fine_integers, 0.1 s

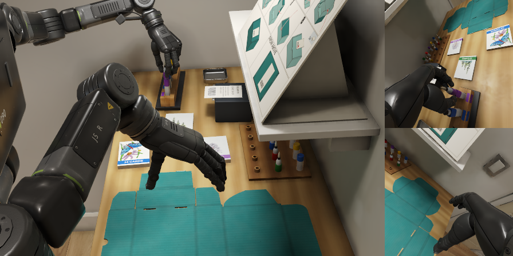R 407 -199 262, 0 0 -100, 100 0 0, 96, tips 15 -12 123, 21 106 124, 4 106 125, -13 107 122, -28 104 102. L 397 521 128, 0 0 -100, -58 82 0, 21, tips 15 -29 124, 24 -65 125, 7 -66 125, -10 -43 59, -22 -42 53. Base. Camera 384 -882 807, 5 84 -54, 99 -9 -5
40714,-19867,26205,22206,22199,60,9600,1494,-1205,12306,2111,10566,12424,395,10633,12532,-1254,10669,12162,-2815,10436,10223,39744,52094,12833,9545,-29907,-43,2144,1533,-2926,12395,2372,-6515,12517,655,-6625,12464,-984,-4268,5851,-2182,-4156,5273,0,0,0

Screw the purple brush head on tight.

40715,-19881,26173,22208,22193,72,9600,1492,-1200,12307,2112,10562,12425,393,10631,12533,-1256,10666,12164,-2815,10434,10224,39667,52012,12813,15668,-27192,-18,2436,1519,-2814,12400,2372,-6611,12518,654,-6665,12440,-984,-4068,6351,-2182,-4056,5673,-4,-8,-1
